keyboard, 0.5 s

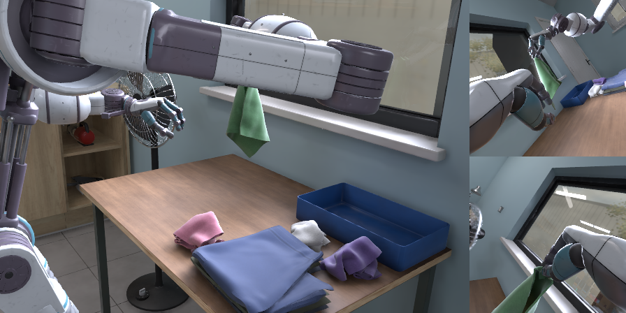R 46 155 1417, 14 75 65, 15 -66 74, 0, tips 21 46 154, 28 61 154, 6 60 154. L -200 396 1491, 69 70 -18, -68 71 17, 22, tips 21 -37 153, 30 -79 155, 6 -79 154. Base. Camera 619, 1 31 95, 100 -2 0

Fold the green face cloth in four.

-
